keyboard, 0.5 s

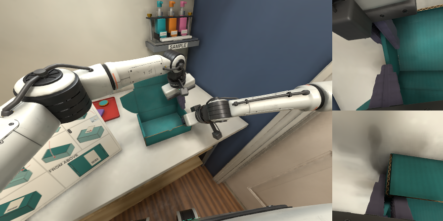R 101 446 385, -24 80 55, -92 -1 -39, 10. L 85 382 422, 24 95 21, -89 30 -34, 0. Base. Head -9 45. Camera 468, 0 70 72, 100 0 0

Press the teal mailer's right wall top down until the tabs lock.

R> a3 r10 s3 z20
